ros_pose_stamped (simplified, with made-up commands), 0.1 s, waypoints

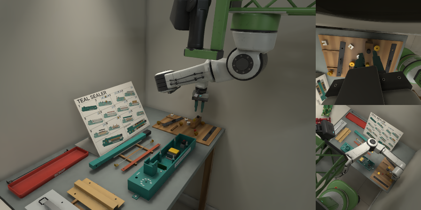R 622 -403 111, 3 -11 -99, -97 -26 0, 27. Base. Camera 208 762 617, 49 -79 -37, -84 -54 3
pose: {position: {x: 0.6223, y: -0.4034, z: 0.1105}, orientation: {x: 0.793, y: -0.607, z: 0.047, w: 0.036}}
gripper: {position: 0.0269}
base: {forward: 0.0000, left: 0.0000, turn_left: 0.000}

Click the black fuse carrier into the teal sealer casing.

pose: {position: {x: 0.6222, y: -0.4029, z: 0.1088}, orientation: {x: 0.789, y: -0.611, z: 0.045, w: 0.037}}
base: {forward: -0.0002, left: -0.0001, turn_left: 0.000}
